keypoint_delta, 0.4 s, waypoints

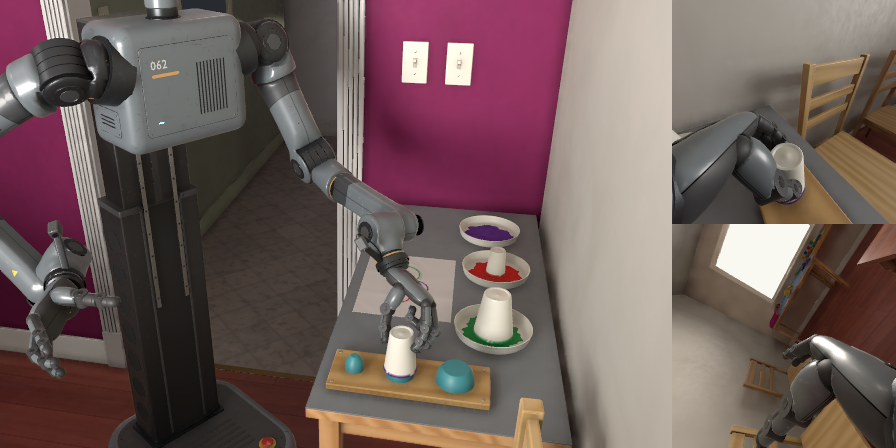R -378 562 807, 81 -5 -58, -55 25 -80, 96, tips 17 -13 122, 29 106 123, 6 107 125, -18 107 121. L 122 724 998, -26 81 -52, -90 0 44, 45, tips 17 -14 123, 26 -74 125, 6 -76 125, -14 -43 57. Base. Camera 813, 0 44 90, 100 0 0

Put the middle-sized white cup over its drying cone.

R500500500 L500513500513501494486501507t500494500i500502499m500503499r500500500 B500500500
